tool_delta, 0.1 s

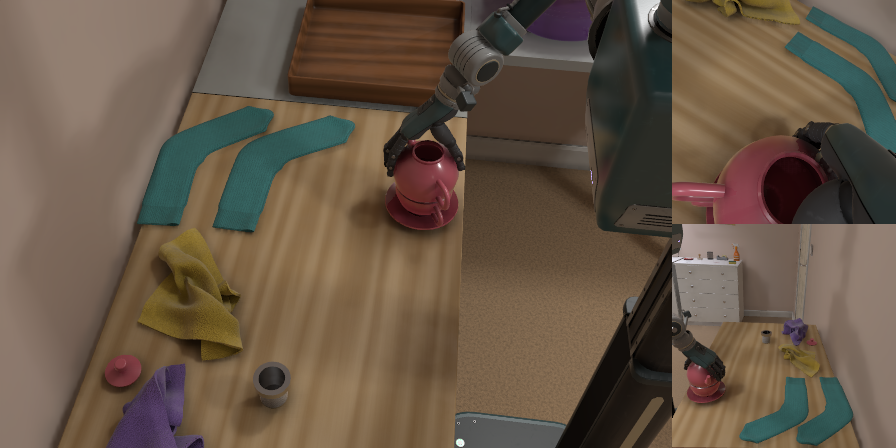R 171 1028 986, 20 94 -26, -97 22 8, 96, tips 16 -11 122, 21 114 119, 4 113 122, -13 109 120, -28 107 101. Base. Camera 1135, 0 77 64, 100 0 0

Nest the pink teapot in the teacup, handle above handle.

R499501506500500500499t500524503i499488504m500490502r501497501l500501500 B500500500
